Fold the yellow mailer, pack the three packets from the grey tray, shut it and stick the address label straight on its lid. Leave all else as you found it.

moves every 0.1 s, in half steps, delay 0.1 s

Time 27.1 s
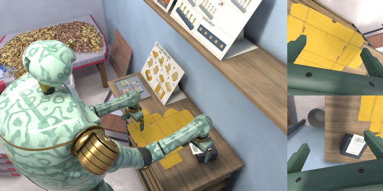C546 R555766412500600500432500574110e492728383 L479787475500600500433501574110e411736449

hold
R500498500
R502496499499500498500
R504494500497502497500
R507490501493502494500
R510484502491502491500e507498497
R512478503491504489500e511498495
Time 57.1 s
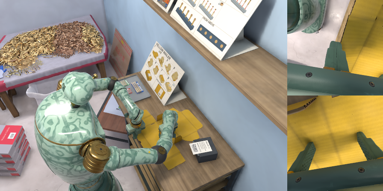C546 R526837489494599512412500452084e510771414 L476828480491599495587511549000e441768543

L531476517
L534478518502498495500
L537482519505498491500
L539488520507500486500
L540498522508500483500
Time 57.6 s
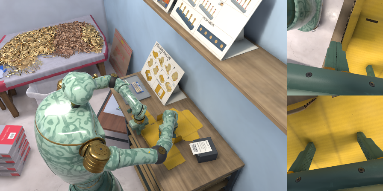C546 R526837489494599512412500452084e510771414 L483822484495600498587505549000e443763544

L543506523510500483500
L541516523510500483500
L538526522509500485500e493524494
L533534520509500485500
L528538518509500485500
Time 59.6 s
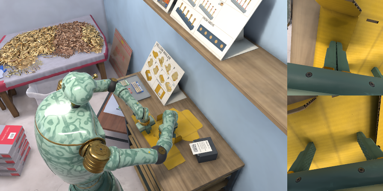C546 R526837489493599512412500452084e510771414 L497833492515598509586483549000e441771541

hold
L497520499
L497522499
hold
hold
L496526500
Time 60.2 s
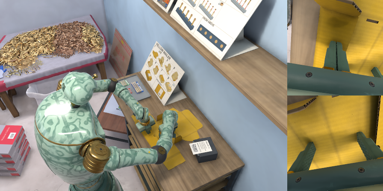C546 R526837489493599512412500452084e510771414 L497833492515598509586482549000e441771541

L496528500
hold
hold
hold
hold
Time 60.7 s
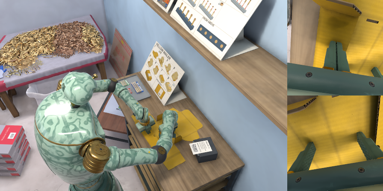C546 R526837489493599512412500452084e510771414 L497833492516598509586482549001e441771541

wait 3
L496524500
L489504496496500511500
L479482492491500515500
L469468485488500518500
L461462482490498517500
L456470474491498515500
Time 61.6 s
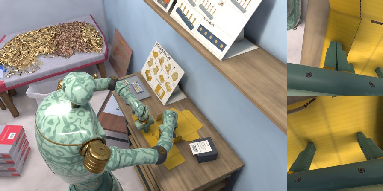C546 R526837489493599512412500452084e510771413 L492827489505600503587494549000e442767543

L449482468493500514500
L445500470492500517500
L448514473490500517500
L466516482492500512500
L488508492496500506500
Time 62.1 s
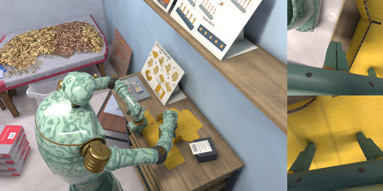C546 R526837489493599512412500452084e510771414 L480826482494600497587507550000e442766543

hold
hold
L501500502
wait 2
L502502504
hold
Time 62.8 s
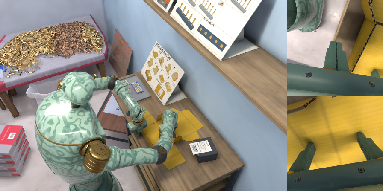C546 R526837489493599512412500452084e510771414 L479827482492600496586509550000e441767543

hold
hold
R493504499 L476504519504500494530
R488492492 L450508540509500485500
R470490476 L438512552510502483500e438512552
R452492460e513500446 L439516551510502483500
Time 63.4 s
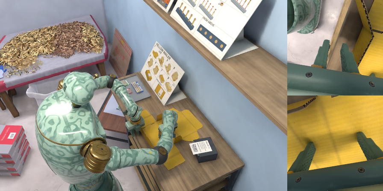C546 R525836488493599512413500452085e510771412 L474828486497600499587503550030e437767548

R445498450500498500500 L447524552510500483500
R447500454 L455526553510500483500
R457506467 L472520534
R474512481 L490508511503500497500
R489518490
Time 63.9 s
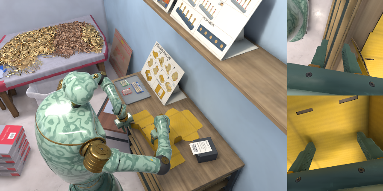C546 R512836478494599512413500451085e513773399 L462833499512599506586486549030e420771558

R496520495 L503500501501500502520
R497518499 L515500515
L534500527500500500500
L551502532
L562500527
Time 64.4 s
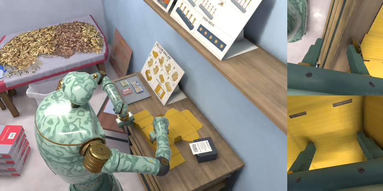C546 R511837477493599512413500451084e512773399 L466833502512599507586486549050e420769558

L565500513
L561500495
L552500475
L542500462502500499490
L532500458
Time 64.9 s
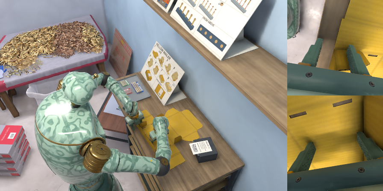C546 R511837477493599512413500451084e512773399 L481833502512599507586487549047e430769552

L522500460500502500482
L511500471
L504500485
hold
hold
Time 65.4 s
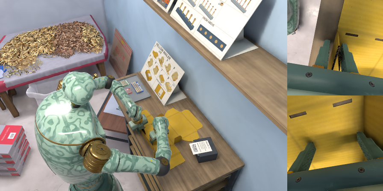C546 R511837477493599512413500451084e512773399 L485833494512599507587486548022e435770548

L501500502500500500486
hold
hold
hold
L500502500500500500497
L500502500500500500507
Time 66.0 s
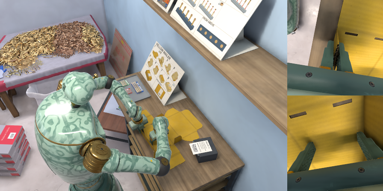C546 R511837477493599512413500451084e512773399 L485833495512599507586486549008e435770548

hold
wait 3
R503502501
R509486500501500502460
R515460494501500502460
R512440482500500500460
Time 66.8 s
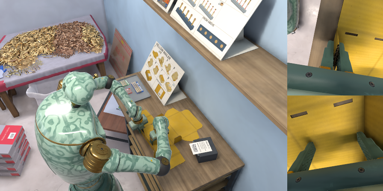C546 R513835477492599512413499451085e514771398 L485833495512599507586486549008e435770548

R502428466500500496500
R494428452497500493500
R481442438497500493466
R468458429497500493500
R459478422497500493500
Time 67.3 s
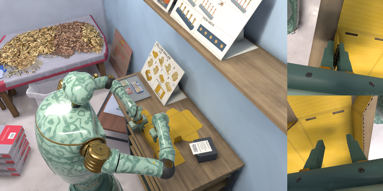C546 R511818466498599512413504451030e518762385 L485833495512599507586486549008e435770548

R455494419495500493500
R453504418495500493500
R454510420496500491500
R460536435496500491500
R470562452497500493500
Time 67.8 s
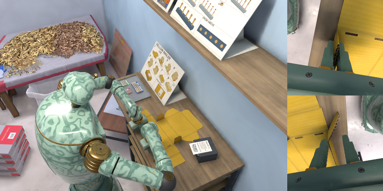C546 R501817447505599510413509451030e517760372 L485833495512599507586486549008e435770548

R479582468495500493500
R489582481497500493520
R510560493
R538526512
R551502526500500500500
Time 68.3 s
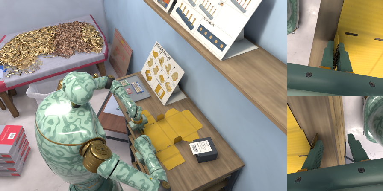C546 R498834439512599507414514451050e511769367 L485833495512599507586486549008e435770548

R554498537
R541498548
R526498554
R506498558
R490498557500500500490
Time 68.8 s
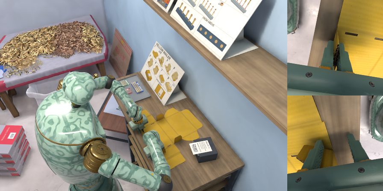C546 R509835451511599507414513451049e514769378 L485833495512599507586486549008e435770548

R477500547
R474500536500500500483
R481498522
R490498511
hold
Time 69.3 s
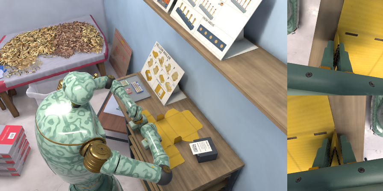C546 R505835460511599506414513451022e514771387 L485833495512599507586486549008e435770548

hold
R500500500502500499485
hold
R500500500500500500500
hold
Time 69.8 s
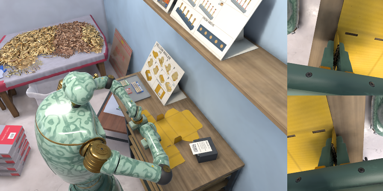C546 R504835461512599507414513451007e514771387 L485833495512599507586486549008e435770548

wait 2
R503498503492500512505 L500500500492500512510
R507496506485500524514 L501500502486500524514
R511496506489500520500 L508500508489500520500
R513496501497500508511 L508498514495500509511
R521498488 L501496522
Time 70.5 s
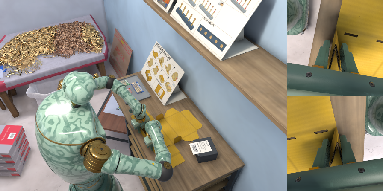C546 R506834462500600500413500451022e515769390 L486833495500600501587499549022e436769547

R526498475 L493496534
R530498458 L482496547
R528494450500502500500 L475494553500498500500
R527490466502516499500 L488488542500484500500
R525490491502530499500 L509482531501470502500
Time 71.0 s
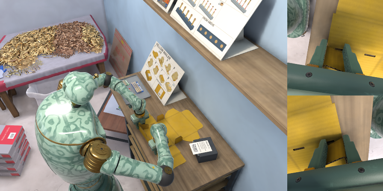C546 R513833453500600500412500452033e516767381 L483832506500600500586500551033e429766555

R526490504504538498500 L522480525502462504500
R525490507504538498500 L523480523502462504500
R525490507504540498500 L524478520502460504500
R523490507506540499500 L528478518502460504500
R522492510506538499500 L530480518502462504500
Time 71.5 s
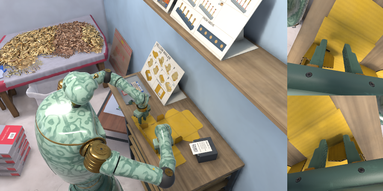C546 R520831454502600503401502485033e516765380 L489826513497600500564502577033e433761554

R523494512504538498500 L531482515502462504500
R522496514504538498500 L530482513502462504500
R520498515505538498500 L530482513502462504503
R521498517505538498500 L532480512502462504500
R521500517504538498500 L532482512501460502506
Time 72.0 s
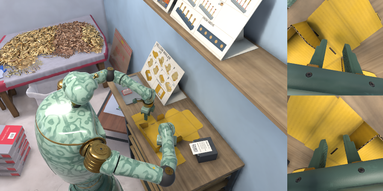C546 R526830458505600507402503520033e517765383 L497822516493600499534503594036e439756551

R519500518504540498500 L534484513501460502500
R517500519505538498507 L534488513502462504505
R512502521505538498500 L535490511502462504500
R505504522505538498522 L535494509501462502504
R495506524505540498500 L537498510501462502500
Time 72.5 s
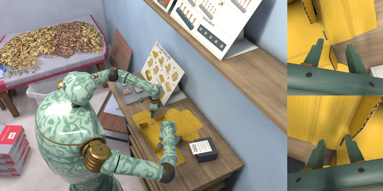C546 R530830463509599508415503553054e517765388 L506819519490599497498503600050e445753546

R488508523504538498521 L536500508502462504500
R485510520504538500500 L536504508503460503500
R485508520506538499522 L536506506503462501500
R485508520505538498500 L536506506503462501500
R484508518504536498500 L534504507501464502500
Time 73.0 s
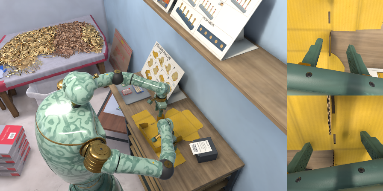C546 R527833469513599509439501580105e516768393 L516820522488599494463501593050e453753536

R490516511502522499500 L521502504501478502500
R495522504502508499500 L509502500
R497522499
R499516498
R499514498
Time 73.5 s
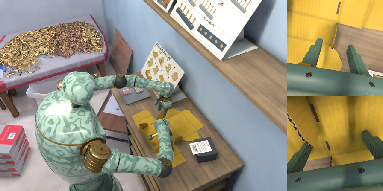C546 R525836471515598509451500587104e514770395 L520820522488599493451500587050e455753531

hold
hold
hold
R499518498 L502516499
R500520500 L502534499
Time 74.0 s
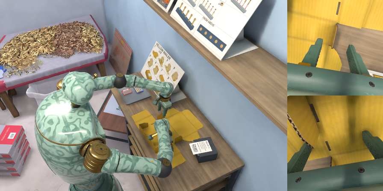C546 R525837471515598509451500587104e514770395 L520820522488599493451500587050e455753531

L504544498
L505540502
L503526501
hold
hold
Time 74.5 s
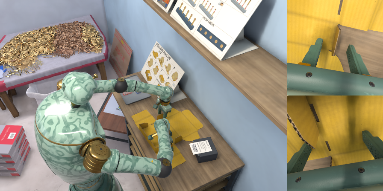C546 R525837471515598508451500587104e514770395 L520829522488599493451500587050e457757526

L503500501500498500495
hold
L503500501500500500495
hold
L501500502500500500495
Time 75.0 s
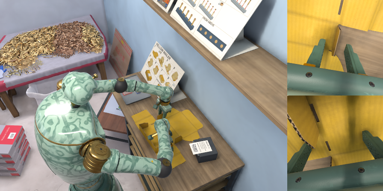C546 R525837471515598508451500587104e514770395 L520829522488599493451500587039e457757526

hold
L503502501500500500495
L503502501
L503502501500500500495
hold
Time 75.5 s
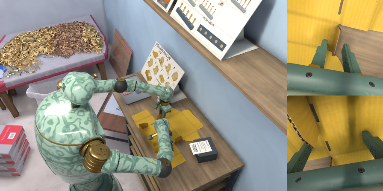C546 R525837471515598508451500587104e514770395 L520829522488599493451500587024e456757526

L501500502500500500495
hold
L501500502500500500495
hold
L503502501500500500495
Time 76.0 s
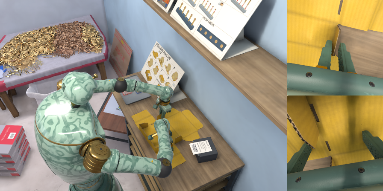C546 R525837471515598508451500587104e514770395 L520829522488599493451500587014e456757527

hold
L502502499500500500497
hold
L499502503501500502497
hold
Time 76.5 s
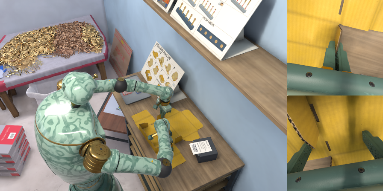C546 R525837471515598508451500587104e514770395 L520829522489599493451501587002e456757526

hold
L499502503501500502505
R499522498500500500500 L502500504502500499500
L499496503508500488500
L496492500514500476500
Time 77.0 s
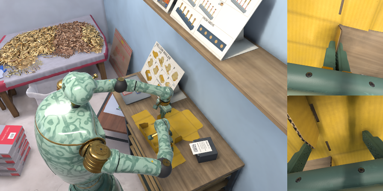C546 R525837471515598509451500587104e514770395 L520829522492600495451500587002e455757530

L491492500518500470500
L490490498519500468500
L487492495516500473500
L484494494513502479500
L480494489507502486500
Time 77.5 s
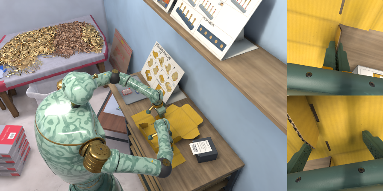C546 R525837471515598509450500587104e514770395 L517826521518598511450500587002e444755546

L476494486
L474496481500502500500
R503522497 L472496477
L472498475
L471502474
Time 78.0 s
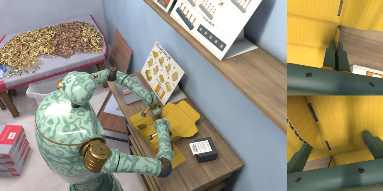C546 R525836471515599509449500586105e514770395 L511825519522596514449499586003e441755550

L471508474e494496507
L470514472495504504505
L470520472
L471526474497506503500
L474532476499506498500
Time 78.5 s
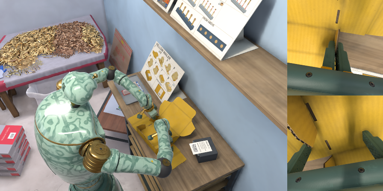C546 R525837471515598509449500586105e514770395 L506825515525596515449500586004e439754552

L480536480504506494500
L484540483506506489500
L490540487508506488500
L496536491503504492500
L499528494
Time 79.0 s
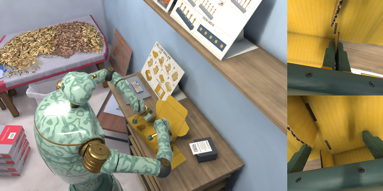C546 R525837471516598509449500586105e514770395 L502828513537591521449500586004e437758553

hold
hold
hold
L500520496502494499490
L497520497506484493500
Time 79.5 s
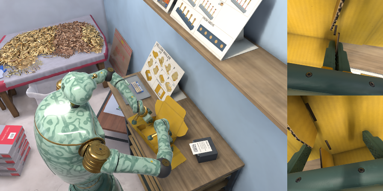C546 R525837471515598509449500586105e514770395 L502829513537590523447501585002e437758553

L494520496509488490500
L491522495509496490500
L490524493507500490500
L490526493507500490500
L489528494506500493500e501516493
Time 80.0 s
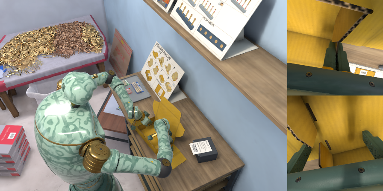C546 R525837471515598509449500586105e514770395 L501830512549580534442500582002e437763550

L488528492503500497500
L490526493499500503500
hold
hold
hold
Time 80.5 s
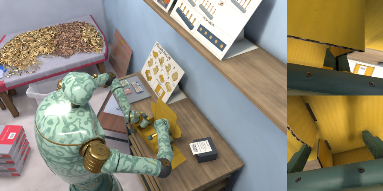C546 R525837471515598509449500586105e515770395 L500831511554576538442500582002e437765549

R504496498 L492524497
R503470497498504501495 L492526497496500506500
R499430498 L492528497497500503500
R496408491500500500495 L492530497
R512422464497498503500
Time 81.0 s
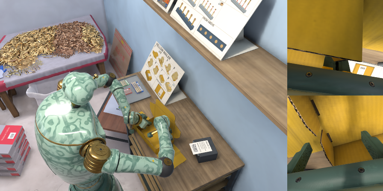C546 R525827470515598508450500587095e516767394 L500831511555574539442500582002e437766549

R534452433492498506495 L495526498495500509500
R549480417490496507500
R554498415490494507495
R557512416490494507500
R558520418490496507495
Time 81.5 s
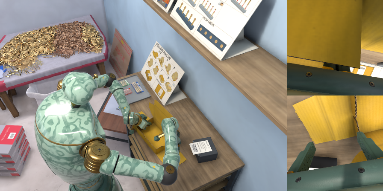C546 R536819450510599502447504585085e519758378 L500832511555574539442500582002e437766549

R554530419490496507500
R547542424492496506495
R527564442492496506500
R510578458491496504495
R500566480493496503500
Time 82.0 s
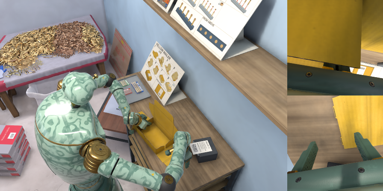C546 R545832433505600494443508582070e516762371 L500832511555574539442500582002e437766549

R500538496498498501495
R500520500
R500516500499500498495
hold
R503516497497500499495
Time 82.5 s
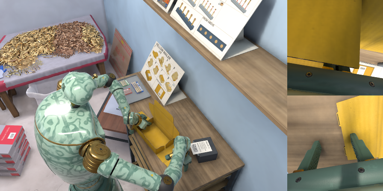C546 R545836433505600494442507581059e515764371 L500832511555574539443500582002e437766549

hold
R506514493496502500495
hold
R507514490495500498495
hold
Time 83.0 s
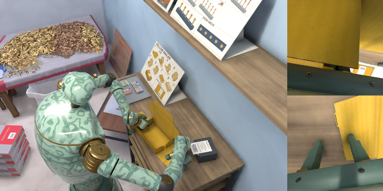C546 R544837434503600495442506581047e515764371 L500832511555574539443500582002e437766549

R509514490494502496495
hold
R508514488494502496495
hold
R510514487495500498495
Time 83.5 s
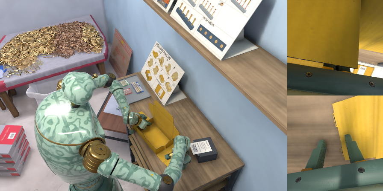C546 R544837434504600495443506582039e515764371 L500832511555574538443500582002e437766549

hold
R510514487494500496495
hold
R508512488494502496495
hold
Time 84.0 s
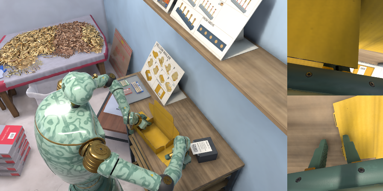C546 R544837434504600495443506582028e515764371 L500832511555574538443500582002e437766549

R508514488495500498495
hold
R508512488495500498495
hold
R508512488495502498495
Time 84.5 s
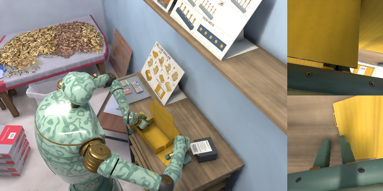C546 R544837433504600495442506581020e515764371 L500832511555574538443500582002e437766549

hold
R507512490495500498495
hold
R506512489495500498496
hold
